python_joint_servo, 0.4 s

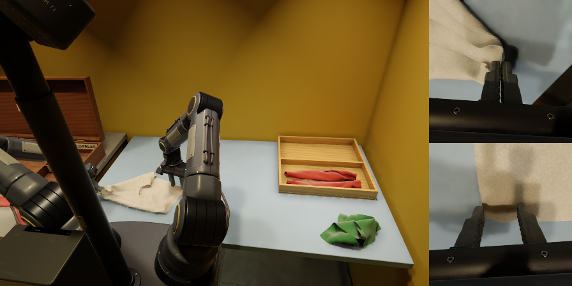R joints -15 70 12 81 -45 47 -109, 496 23 812, 0 0 -100, 25 97 0, 40. L joints 68 48 42 104 -43 38 -163, 414 359 833, 14 -34 -93, -34 86 -37, 2. Torso joints 565. Base. Camera -360 -339 1634, 81 17 -56, 16 -98 -7
right.servo_j([-0.257, 1.226, 0.217, 1.410, -0.778, 0.812, -1.911])
right.gripper.move(0.040)
left.servo_j([1.185, 0.840, 0.742, 1.808, -0.750, 0.664, -2.849])
left.gripper.move(0.002)
torso.move(0.565)
base.move(0.000, 0.000, 0.000)

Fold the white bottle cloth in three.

right.servo_j([-0.255, 1.227, 0.213, 1.404, -0.777, 0.806, -1.900])
left.servo_j([1.185, 0.840, 0.742, 1.807, -0.750, 0.664, -2.850])
left.gripper.move(0.000)
